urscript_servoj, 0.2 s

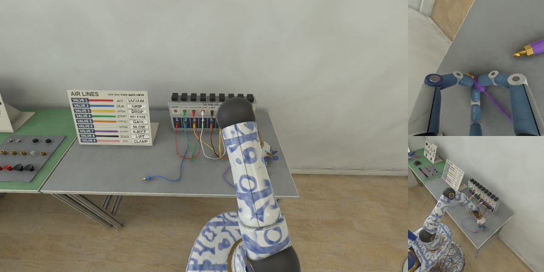R joints -19 51 -31 107 -23 23 -78, 521 -183 858, 6 -54 -84, -10 83 -54, 12, tips 0 -14 131, 12 6 132, -13 6 132. Torso joints 571. Base. Head 0 48. Camera 19 151 1594, 67 0 -74, 0 -100 0
servoj([-0.3230, 0.8919, -0.5492, 1.8674, -0.3972, 0.3995, -1.3553])
rq_move(234)
set_thumb([0.000, -0.014, 0.131])
set_index([0.012, 0.006, 0.132])
set_middle([-0.013, 0.006, 0.132])
set_torso([0.571])
set_base([0.000, 0.000, 0.0000])
set_head([0.0004, 0.8363])

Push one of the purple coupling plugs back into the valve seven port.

servoj([-0.3795, 0.8118, -0.6003, 1.9386, -0.3953, 0.3877, -1.4092])
rq_move(255)
set_thumb([0.000, -0.012, 0.130])
set_index([0.006, 0.003, 0.127])
set_middle([-0.007, 0.004, 0.128])
set_torso([0.570])
set_base([0.000, 0.000, -0.0002])
